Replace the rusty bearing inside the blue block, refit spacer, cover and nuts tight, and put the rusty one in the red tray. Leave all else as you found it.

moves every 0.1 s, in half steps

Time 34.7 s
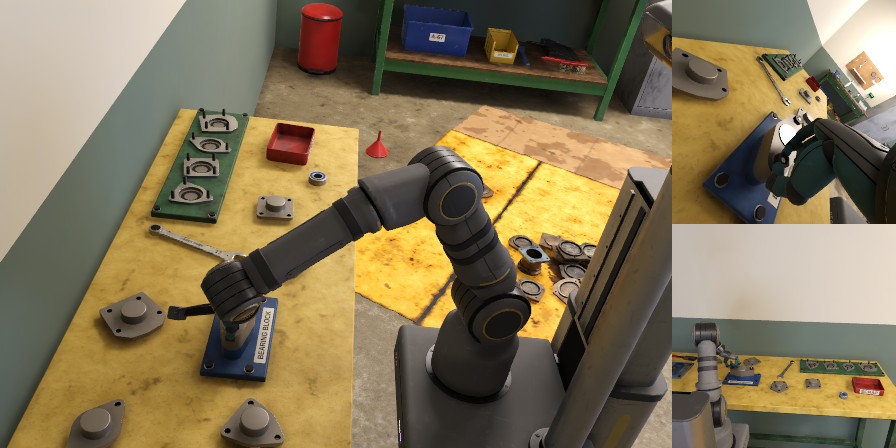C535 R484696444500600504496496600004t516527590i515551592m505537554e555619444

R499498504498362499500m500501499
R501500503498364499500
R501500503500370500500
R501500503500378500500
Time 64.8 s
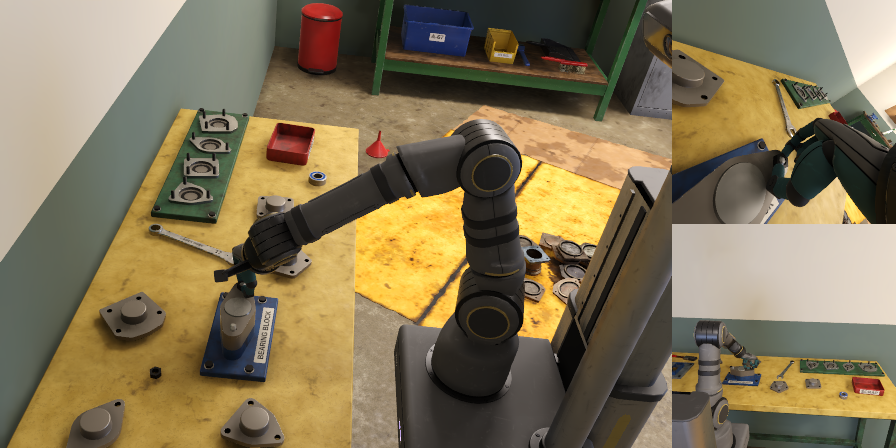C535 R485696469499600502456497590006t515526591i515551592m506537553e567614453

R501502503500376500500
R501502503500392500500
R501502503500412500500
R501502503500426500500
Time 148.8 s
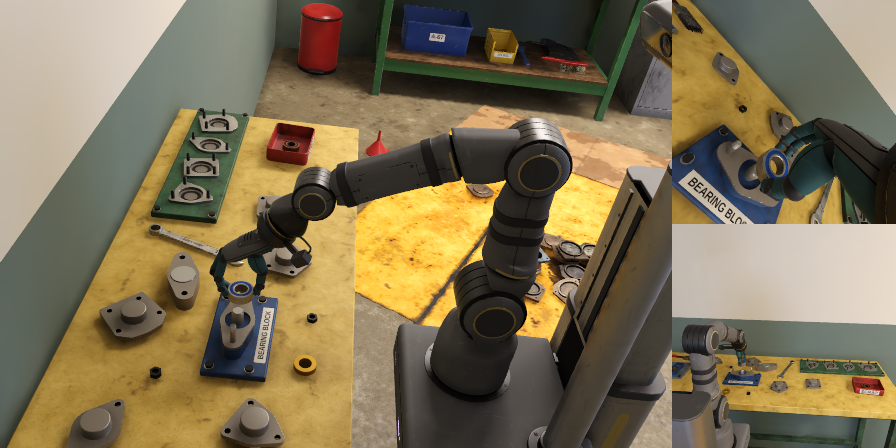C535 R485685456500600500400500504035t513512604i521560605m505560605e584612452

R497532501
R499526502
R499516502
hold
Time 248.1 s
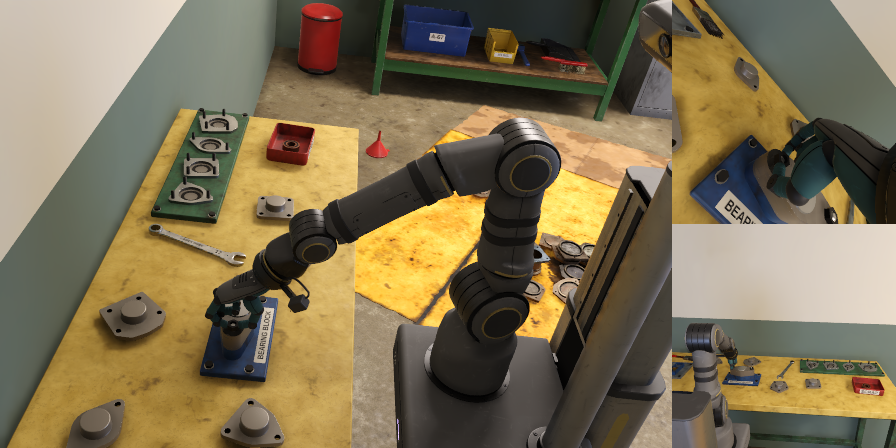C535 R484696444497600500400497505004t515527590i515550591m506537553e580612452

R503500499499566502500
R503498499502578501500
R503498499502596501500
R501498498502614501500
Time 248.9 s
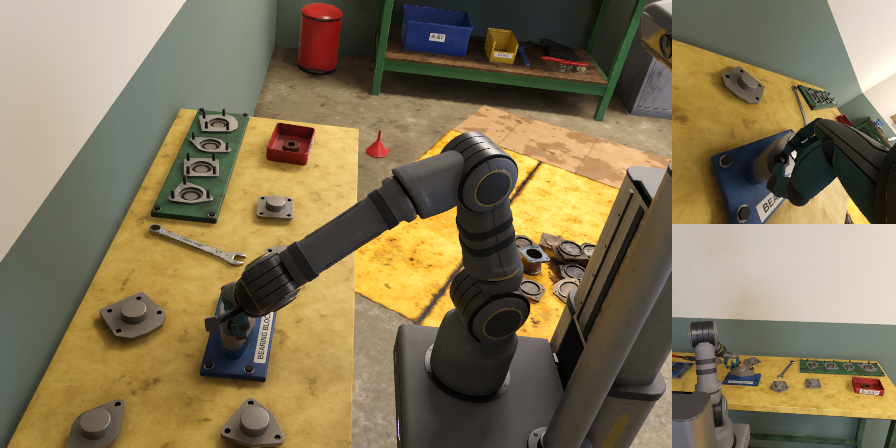C535 R484696444499600502469498595004t515527590i515550591m506537553e564615446

R499498497503638499500
R499498497503638499500
R499500497501640498500
R498500496500640500500
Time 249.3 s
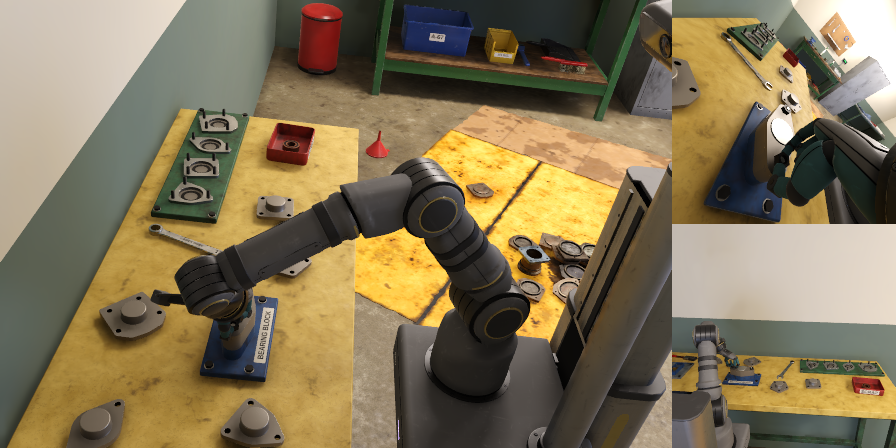C535 R485696444501600503537497593004t514527590i515550592m506537553e547624441

R497500498500638500500
R497498498501614498500
R498498499501572498500
hold
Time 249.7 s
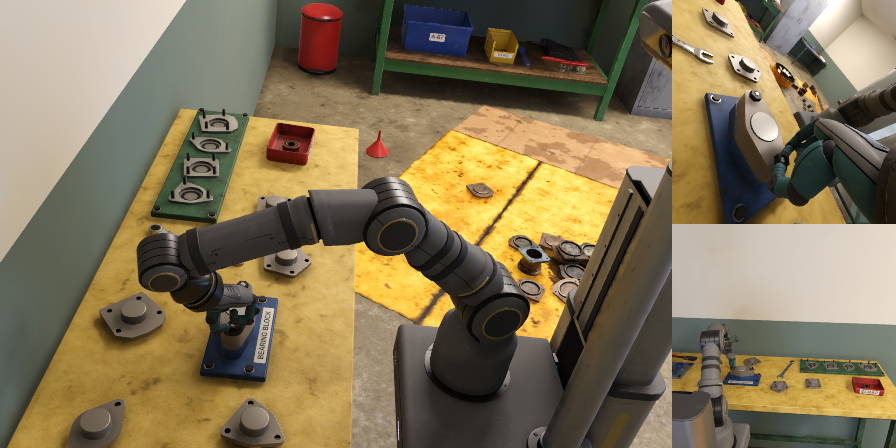C535 R484696443503600502586497550004t514527590i515550592m506537553e537634441

hold
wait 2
Rt501507497i502492496
R499496502t499500500i500499500
R499496502500498500500t500499500i500501500
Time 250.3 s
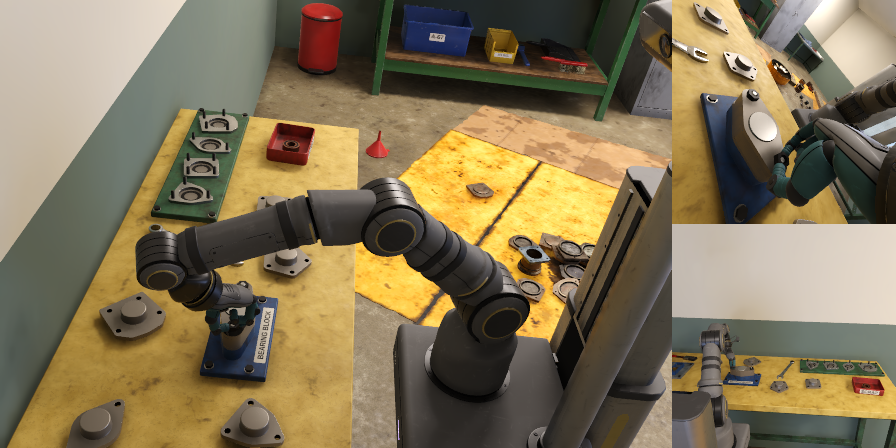C535 R484696443503600502588496547005t515527590i515551592m506537553e536634441

R499496502500490500500t500498500i500501500
R499496502500452500500i500501499
R501496503498410499500t500497500i500502499
R502496501500376500500t500494500i499507499m500499503
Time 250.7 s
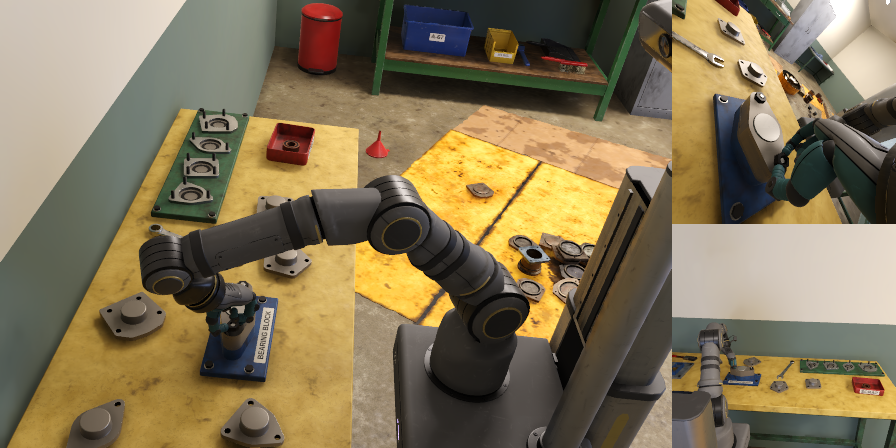C535 R484695443503600502582497558008t514524590i515553592m506537553e539631441

R503496502500362500500t500496500i499507499m500500505
R502498504500358500500i499505500m500499506
R502498504500358500500i500501500m499500505
R501498503500358500500i500499500m499500504
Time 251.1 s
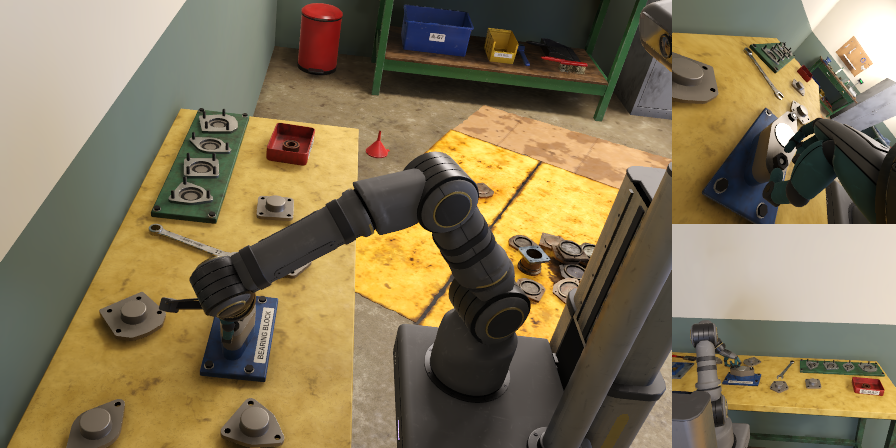C535 R484695444500600503508497600015t514520590i514560591m506536560e553621442

R501498503500358500500
R501500503500358500500
R501500503500358500500
R499500502500366500500
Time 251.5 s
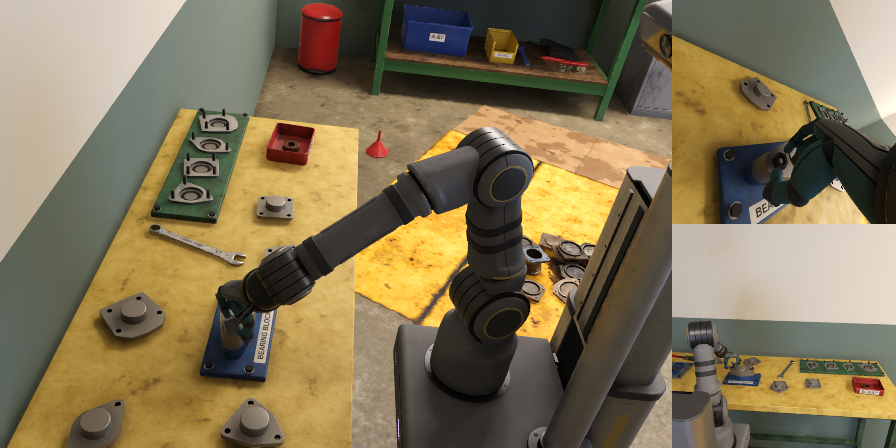C535 R484695444498600502433497574015t514520590i514559591m505536562e571613448

R499500502498374499500
R497500501497392501500
R496498502499410502500
R496498502499426504500
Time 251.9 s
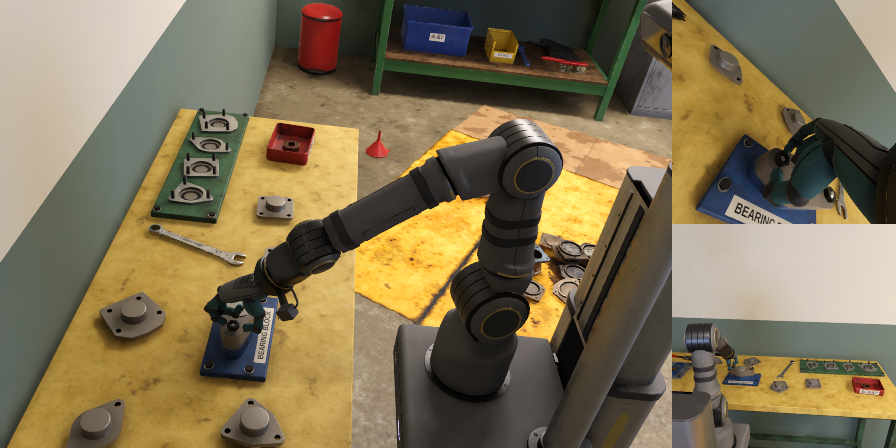C535 R485695444498600500402498519015t514520590i514559591m505536562e580612452

R496498502501434503500
R496498502502436501500
R496498502500434500500
R496498499500426500500
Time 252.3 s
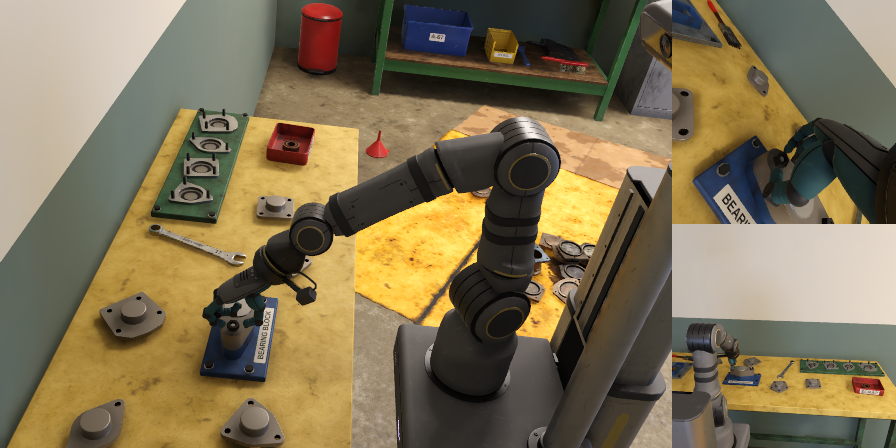C535 R484695444498600500402498482015t514520590i514559591m505536562e580612453

R496498499497416501500
R494498498499396502500
R494496498498376503500
R494498498498362503500
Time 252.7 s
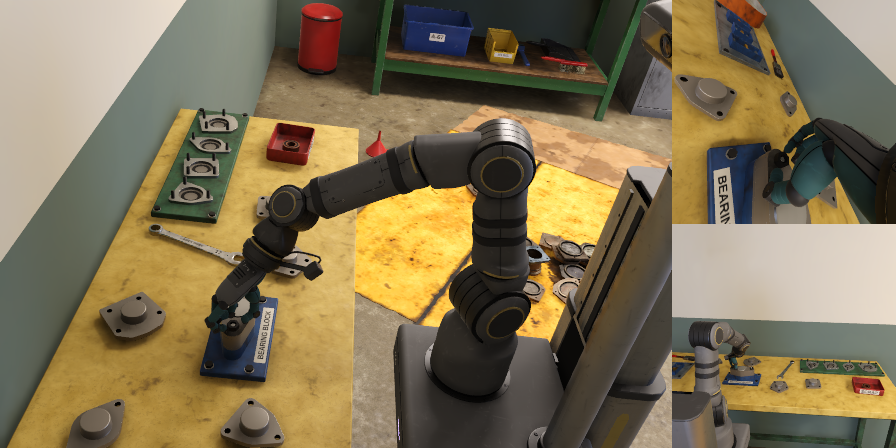C535 R484695444499600499419498441015t514520590i514559591m505536562e571613452

R497498498496358502500e376544481
R498502499497356501500
R499502497498356499500
R501504498498356499500
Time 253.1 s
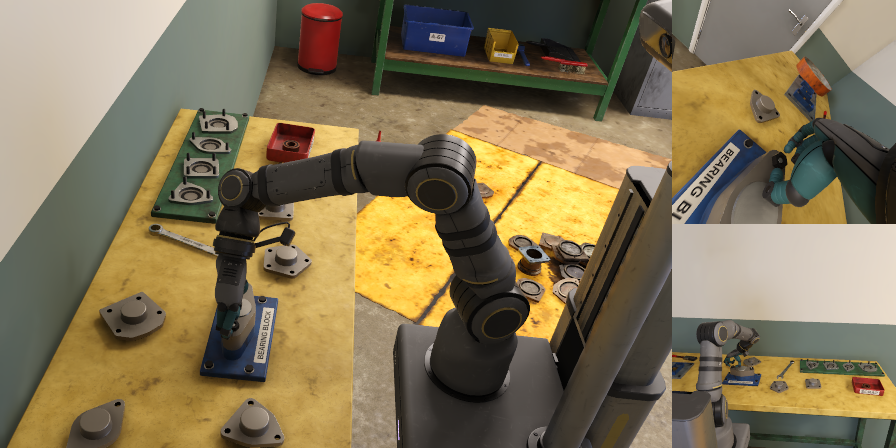C535 R483695443499600497497497400015t514520590i514559591m505536562e551621449

R501502498498358499500
R503502499498358499500
R501502498498366499500
R501500498498404499500
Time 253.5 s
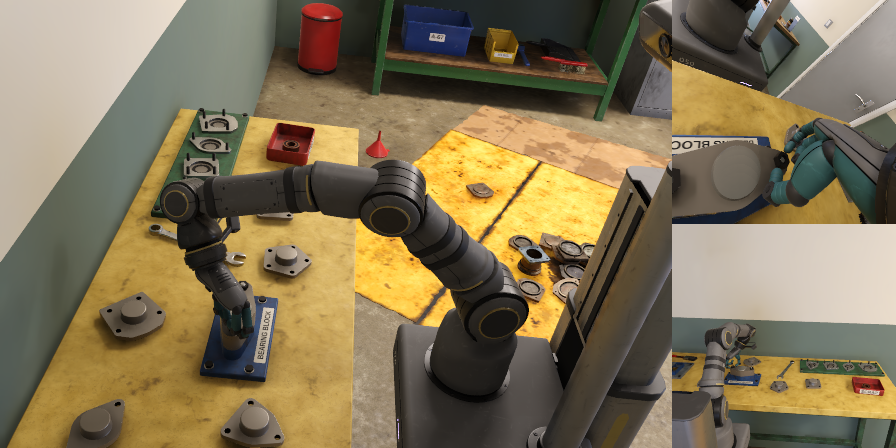C535 R484696443502600497570497429015t514520590i514559591m505536562e537632448

R501500498500448500500
hold
hold
hold
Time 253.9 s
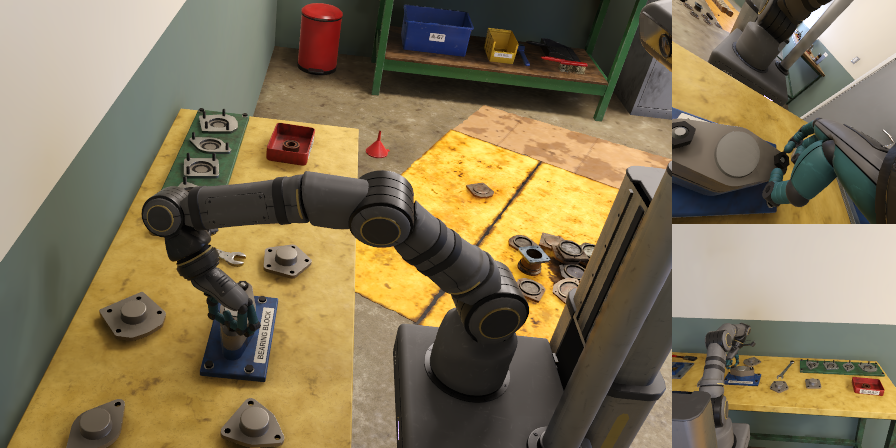C535 R484696443503600498585497447015t514520590i514559591m505536562e535635447

Rt500502500i500498500
Rt500505500i500495500
hold
Ri500495500
Ri500495500
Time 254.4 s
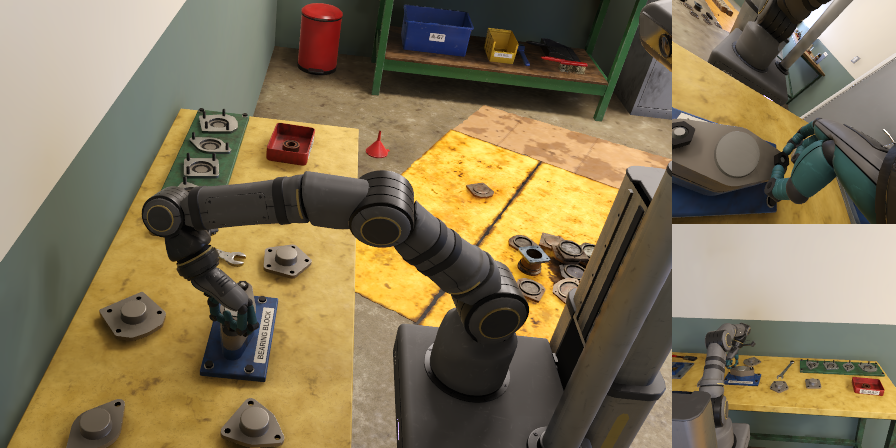C535 R484696443503600498584497446008t514524590i515555591m505536562e535635447

Rt500501500i500495500
Rt500502500i500497500
Rt500501499i500497498
Rt501507497i502491495m500500498
Rt502513493i503486491m501500497
R499498502500508500500t502514493i503485491
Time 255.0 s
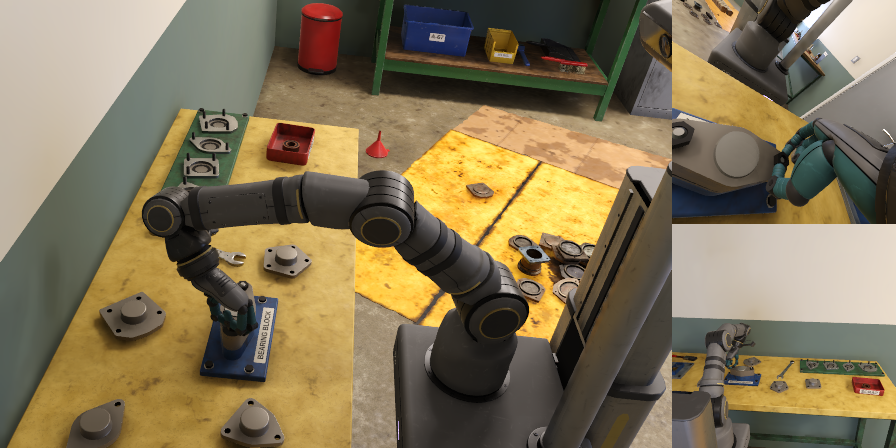C535 R484696443503600498584497446005t515526590i515551591m505536560e535635447

R499498504500544500500t502516493i503484491m500500497
R499500504500586500500
R498500506500618500500m500500497
R498500506500634500500t501515492
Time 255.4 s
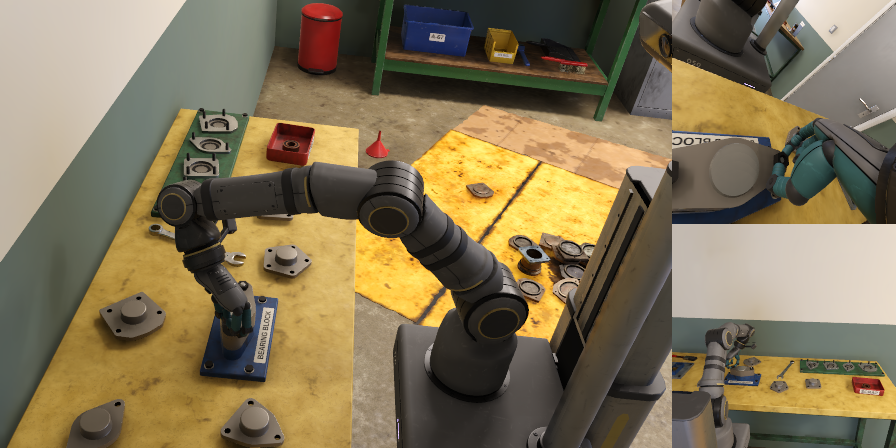C535 R483696443502600497560497420004t515527590i515551591m505536557e539630449

R498500506500638500500e580434505
R501500506498640499500m500500498
R501500506498640499500
R502500504498638499500
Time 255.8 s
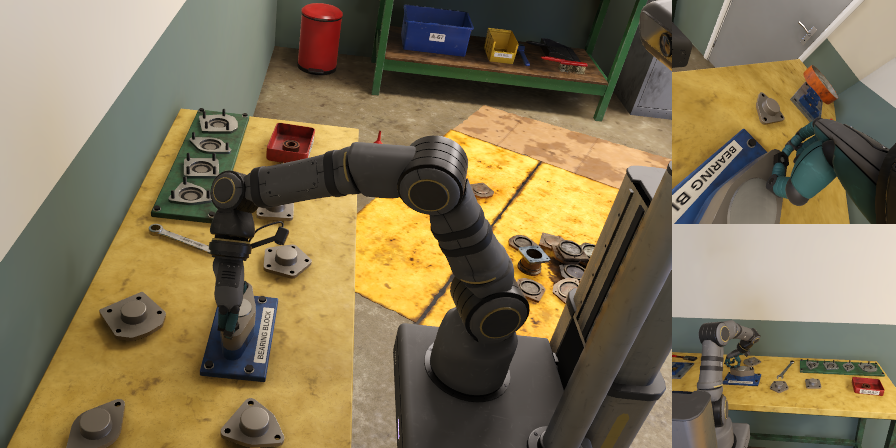C535 R483696443499600497496497400004t515527590i515551591m506536555e553620450

R504500505501638498500m500501499
R505500503501636498500
R505500503500624500500
R505500503500606500500
